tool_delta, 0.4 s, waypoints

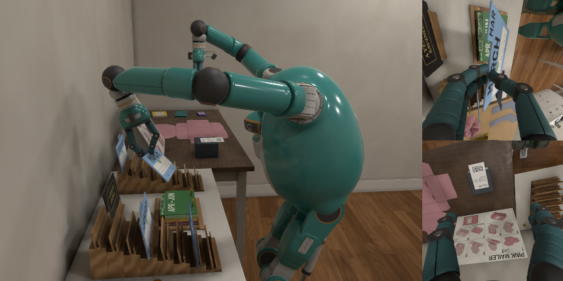R -57 208 1658, -1 100 0, -3 0 -100, 126, tips 0 -75 146, 12 74 147, -12 74 147. L -180 336 1035, 38 92 4, 92 -38 10, 0, tips 0 0 143, 12 -13 149, -12 -14 150. Base. Camera 576, 0 28 96, 100 -1 0

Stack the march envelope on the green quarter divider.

R500500500500500500500 L536493579466501499500t500491495i500514494m500513495
